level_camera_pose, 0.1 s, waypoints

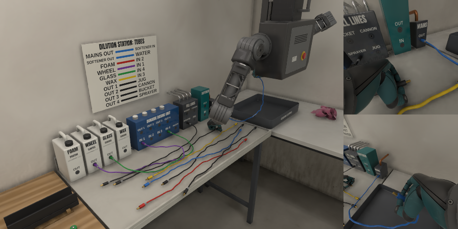R 639 514 1856, -15 89 -44, -74 20 64, 2, tips 20 36 106, 19 59 107, 6 46 63, -10 44 56. L 287 794 1567, 29 92 27, 66 0 -75, 9, tips 18 -30 105, 18 -64 107, 7 -44 74, -10 -40 66. Base. Camera 789, -1 39 92, 100 3 0
R660628714485589456426520564002t500500500i500500500m500500500r500500500 L572698642529592527566500425009t500500500i500500500m500500500r500500500 B500500500

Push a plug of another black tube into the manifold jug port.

R660628714485588456426520565000t500508496i501491495r500500499 L572700641529592526566500425004t499496501i500503501r500499499
